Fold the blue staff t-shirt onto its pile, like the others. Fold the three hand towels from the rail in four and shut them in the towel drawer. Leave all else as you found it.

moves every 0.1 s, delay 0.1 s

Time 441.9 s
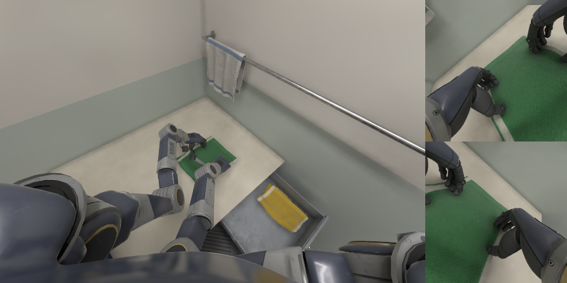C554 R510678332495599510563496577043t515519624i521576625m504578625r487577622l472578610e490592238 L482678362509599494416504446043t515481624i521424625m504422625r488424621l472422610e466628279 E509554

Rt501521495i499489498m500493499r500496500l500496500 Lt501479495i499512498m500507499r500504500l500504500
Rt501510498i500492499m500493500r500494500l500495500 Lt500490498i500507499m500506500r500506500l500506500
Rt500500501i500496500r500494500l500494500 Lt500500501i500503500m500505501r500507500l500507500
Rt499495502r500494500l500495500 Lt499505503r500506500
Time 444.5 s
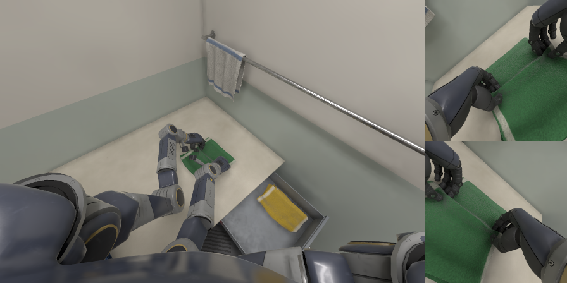C554 R510678332496599510563495577009t517541621i521564625m504565624r488563622l472564609e490593237 L483678362509599494416505446009t517461621i521438624m504436625r488439622l472438610e466628279 E509554

Rt501518493i499486496m500492498r500497499l500498500 Lt501481492i499513496r500502500
Rt502518492i500485495r500497499
Ri500485495r500497499l500498500 Lt501481492i500514496m501508498r500503500l500501500
Rt502518492i500484495m500492498r500497500l500498500 Ll500502500
Lt501480491i500515495m500509497
Rt501519491m500492497r500497500 Li499515495m500509497r500503499l500502500
Ri499484495m500492497l500499500 Lt501479491
Rt501520491r500497499
Li499516495m501509497l500501500
Rm500491497l500499500 Lr500503500
Ri499484494r500497500 Lt501478490
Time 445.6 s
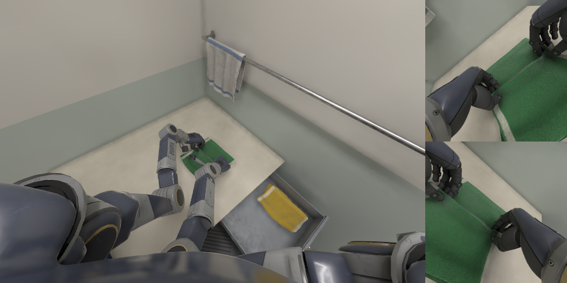C554 R510678333496599510563495577007t517541622i522563625m504563625r487559622l472559609e490593237 L483678362509599494416505446007t517461622i520439626m504438625r488442622l472442610e466628279 E509554

Li500516494m500509497l501501500
Lm500509497
Lt501477490
Li499516494r500503499
Rt501521491 Li499517494l500501500
Lm500510496
R500502497i499483494l500499500 L499502498t501476489
R500500497m500491497 L499500498
R501499498r500497499 L499498499
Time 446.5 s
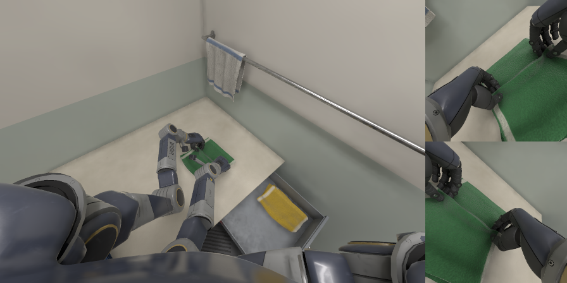C554 R510678332496599510563495577006t517542622i521563625m504563625r487558623l472559609e490592237 L483678362509599494416505446007t518460623i521439626m504439625r487443622l473443610e466628279 E509554

R501496498t501521490i499482494m500490496 L500496499l500501500
R501493498l500499500 L500492499i499518493
R501490498 L500490498r500502500
R501488498t501522490 L500488498
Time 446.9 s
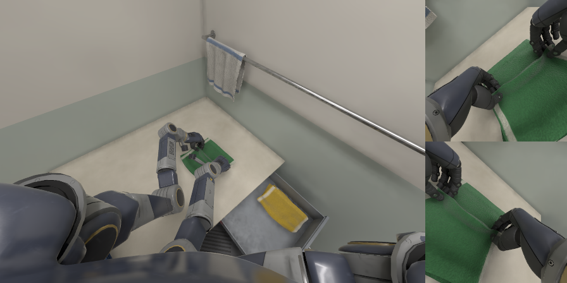C554 R510676332495599510563495577006t517541622i522562626m504562625r487557622l472558609e489591236 L483676362509599494416504446006t518460623i522439626m504440625r487444622l473444610e466628278 E509554

R500487498 L501487499
R501487499 L501486500
R501485500i498482493m501490496r500497499e495487502 L501485500
R501483499 L500483499
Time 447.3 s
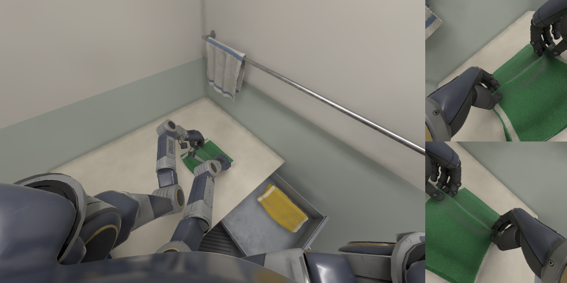C554 R510670332495599510563495577005t517542622i522562626m504562625r487557622l472557609e487585236 L483670362509599494416504446006t518460623i522439626m504440625r487445622l473444610e466628279 E509554

R500482499l500499500 L500482499
R501481499 L501481499
R501481499t502523489 L501480499
R500481499 L501480499
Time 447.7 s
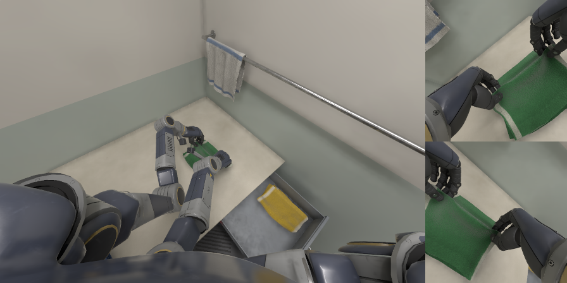C554 R510662332495599510563496577005t517541622i520562626m504561625r487556622l472556609e485580235 L482662362509599494416504446006t518460623i522439626m504440625r487445622l473444610e467627280 E509554

R501481499500499500500e496485500 L501481499500499500500
R502481499501499499500e496484499 L501481499
R503481499501499499500e497486498 L502481499500498499500
R504481500501498499500 L502480499501498499500
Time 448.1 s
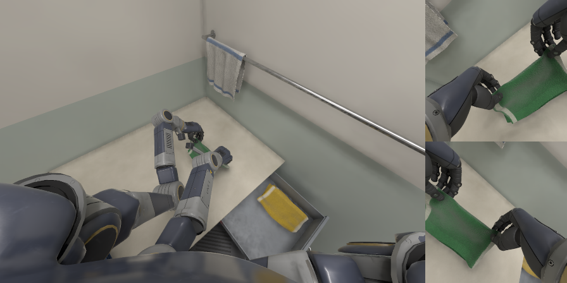C554 R510654332496599510562494578005t517542622i520562626m504561626r487556622l472556609e484573234 L483653362509599494417504445006t518460623i522439626m504440625r487445622l473444610e467626282 E509554

R505482501501498498500 L502482499501498500500
R506484501502498498500 L503484499501498500500m501509496
R507488501503496498500 L504487498501496499500r500502499
R508490502504494497500 L505490498501494499500
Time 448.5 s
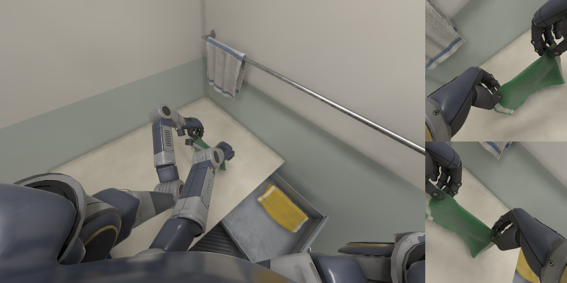C554 R512646333498599512559491580005t517542622i520562626m504561626r487556622l472556609e483569233 L484646362510599496419506442006t518460623i522439626m504440625r487445622l473444610e468626282 E509554

R512492503505493495500 L506492498501493499500e506501494
R514493505506493495500 L507493498501493499500
R515495506506493496500e499489512 L508494497502492499500
R516496506506493496500 L508496497502492499500
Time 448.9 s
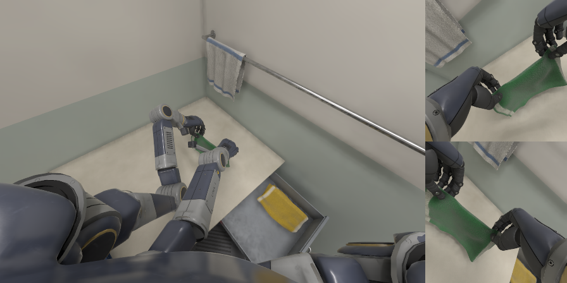C554 R517643335503598520549481585005t517542622i520563626m504561626r487556622l472556609e483566235 L486643361512599499426508433006t517460623i522439626m504440625r487446622l473444610e470627278 E509554

R515498506506494495500e499485516 L508498497502492499500
R515500505506495495500e502521498 L507499497502492499500
R515500504506494496500e507555478 L507499497502492499500
R513499504506493496500e515566474 L508499496503492499500m500510496
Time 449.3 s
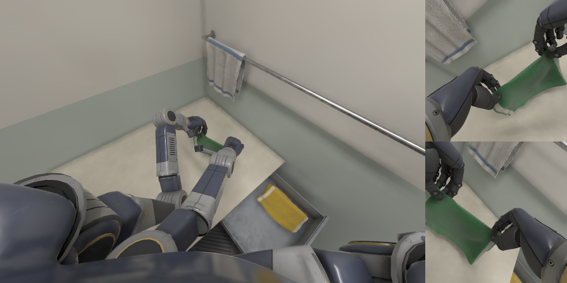C554 R524643338507596529540471587005t518543622i520563626m504562626r487556622l472556609e484574233 L489642360514599503435511425006t517460623i522439626m504439626r487446622l473444610e470629273 E509554

R513499505507493496500e521561479 L508499496503491500500
R514500506507493496500i500480493 L509499497502491500500
R514500507507494496500 L509499497503491500500
R513500507507495497500 L509500497503491500500t503476489
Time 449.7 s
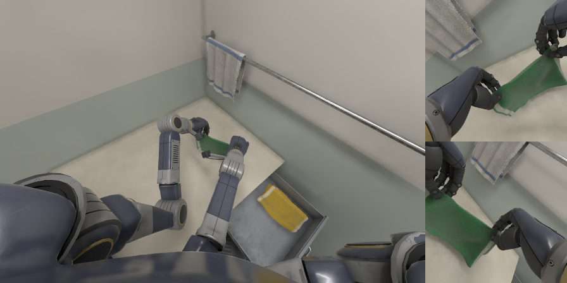C554 R529643342510592538530461587004t519544622i520564626m504562626r487556622l472556609e491594227 L492642360514599508444514418006t516460622i522439626m504439626r487445622l473444610e469631268 E509554

R513500506507495497500 L509500497503490500500
R513500505508495497500 L510499496503489500500
R513500505508495497500e525527497 L510499496503489500500
R513500506507495497500e516516501 L509499496503490500500
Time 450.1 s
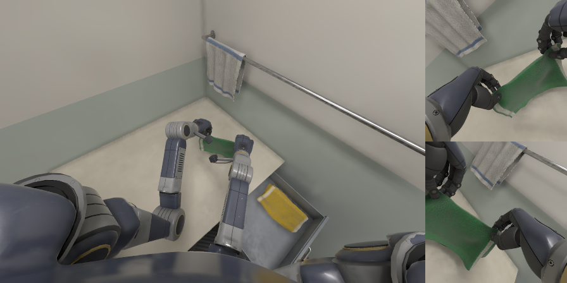C554 R535642346511586550519449584004t520544621i521564627m504562626r487556622l472556609e506613223 L497642359512598515459519411006t515459622i522439626m504438626r487445622l473444610e467633261 E509554

R511501506507496498500e512511503 L508500497502490501500
R511501506507497499500e511510503 L509500497502489501500
R511500505507497499500e511510503 L509501497502489501500
R511499504507498499500e511509502 L509499497503489501500
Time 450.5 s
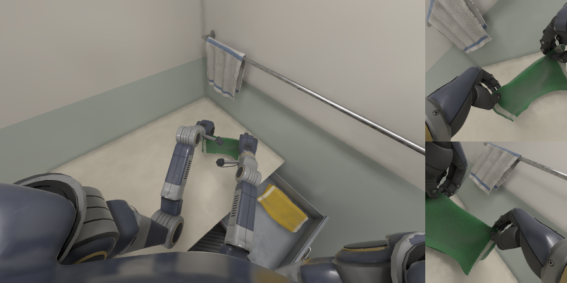C554 R540642349510580559513440579003t520545621i521564627m504562626r487555622l472556609e511618224 L501642358508598520474521406006t514459622i522439626m504438627r487445622l473444610e466633258 E509554

R510500503506499499500e510508502 L508499497502491501500
R508500502505499499500e508506502 L506500497501493501500
R505499502e506504502 L504500498501495501500
R503499501502499500500e504503501 L502499499501496501500
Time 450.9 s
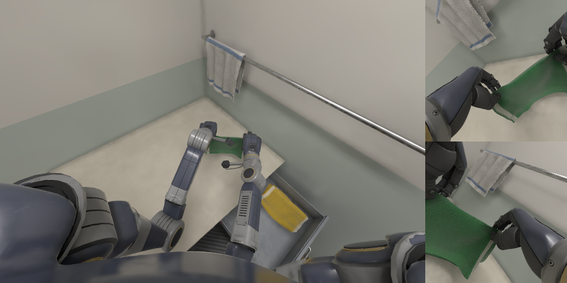C554 R544642351509575565510434575003t520545621i521565627m504562626r487555622l472556609e514620225 L504642358504597523485523404006t513459622i523439626m504438627r487445622l473444610e466633258 E509554

hold
hold
hold
B500500499
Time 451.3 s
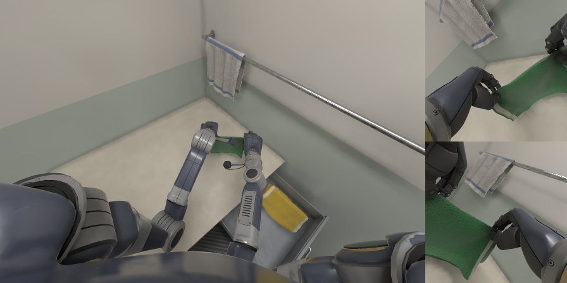C554 R544642352509575566510433574003t520545621i521565627m504562626r487555622l472556609e515621225 L504642358503597524488524404006t513459622i523439626m504438627r487445622l473444610e467633258 E509554

B498501489
B495502471
B492502457
B491503453
